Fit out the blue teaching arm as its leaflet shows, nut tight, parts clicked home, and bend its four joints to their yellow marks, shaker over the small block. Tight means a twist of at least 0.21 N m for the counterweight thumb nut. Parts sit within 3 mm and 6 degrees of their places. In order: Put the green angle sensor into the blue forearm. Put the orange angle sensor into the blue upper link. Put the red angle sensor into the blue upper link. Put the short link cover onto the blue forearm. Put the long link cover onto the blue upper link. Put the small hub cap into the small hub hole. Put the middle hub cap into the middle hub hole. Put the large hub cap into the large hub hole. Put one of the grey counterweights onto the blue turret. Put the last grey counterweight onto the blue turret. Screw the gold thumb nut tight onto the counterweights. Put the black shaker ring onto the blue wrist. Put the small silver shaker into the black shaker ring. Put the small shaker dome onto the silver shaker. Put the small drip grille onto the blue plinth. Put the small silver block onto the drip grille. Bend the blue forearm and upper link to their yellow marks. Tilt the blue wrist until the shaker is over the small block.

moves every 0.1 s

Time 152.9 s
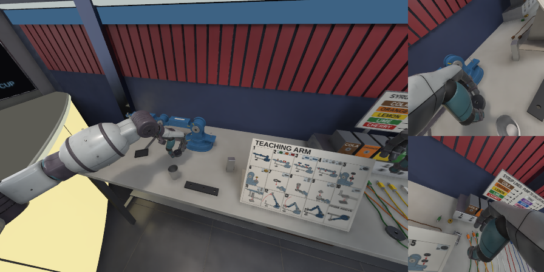C538 R663592329500600499555501584054t521521653i530595654m505596654e669542193 L466628377500600499437499423039t522476653i530416654m506417654e358589287 E503539

L553481512500491500500e539508537
L553481512500491500500e541506537
L552481515501491500500e544505537
L551486517501490500500e547505535
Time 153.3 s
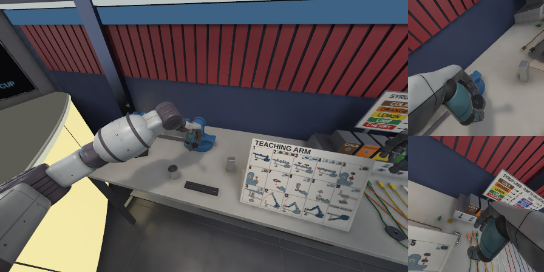C538 R663592329500600499555501584054t521521653i530595654m505596654e669541193 L488621383500600499448499415039t522476653i530416654m506417654e375592302 E503539

L546487526501490500500
L541490534500489500500
L533499542500489501500
L526503548501490501500
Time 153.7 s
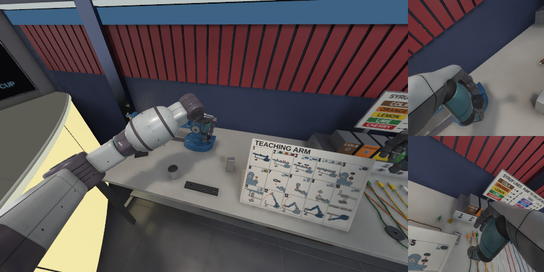C538 R663592329500600499555501584054t521521653i530595654m505596654e668542193 L504618398500600498462498408039t522476653i530416654m506417654e395592316 E503539

L517505549501491500500
L512506545501492500500e532494516
L508505535501494500500e523494512
L506504525502496500500
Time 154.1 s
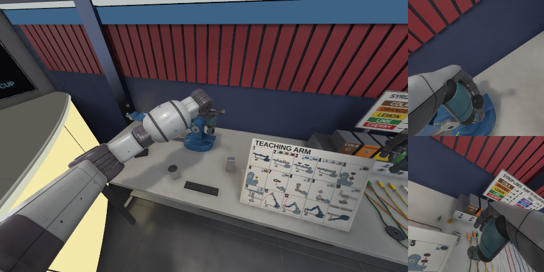C538 R663592329500600499555501584054t521521653i530595654m505596654e668541193 L509620414500600498471498404039t522476653i530416654m506417654e410590323 E503539

L503505516502497500500
L501506511
L500509507
L500511504500499500500t502484497i499509498
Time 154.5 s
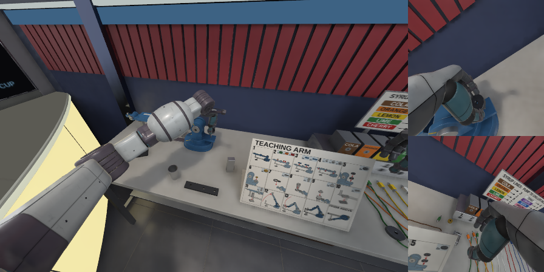C538 R663592329500600499555501584054t521521653i530595654m505596654e668542193 L510623419500600499473499404039t522476653i530416654m506417654e414590324 E503539

hold
hold
L500499500501500500500
hold
